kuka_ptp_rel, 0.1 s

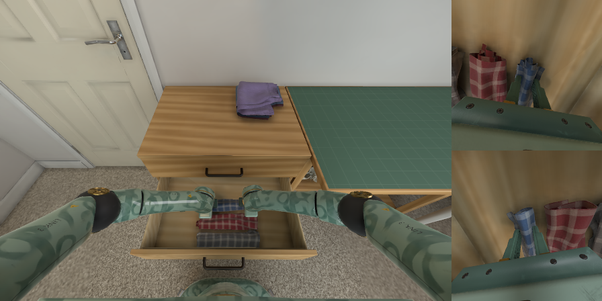R joints 55 17 -99 69 49 -62 5, 459 -97 532, 26 0 -96, -96 0 -26, 24. L joints 56 14 -103 68 50 -62 9, 453 79 533, 26 0 -97, 97 0 26, 23. Torso joints 255. Base. Head 0 52. Camera 177 0 1283, 62 0 -78, 0 -100 0

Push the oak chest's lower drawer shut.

R: PTP_REL {A1 0.43, A2 1.16, A3 -0.11, A4 2.94, A5 -0.42, A6 -1.76, A7 1.90}
R: GRIP(28.3)
L: PTP_REL {A1 0.53, A2 0.94, A3 -0.12, A4 2.77, A5 -0.35, A6 -1.78, A7 1.93}
L: GRIP(28.5)
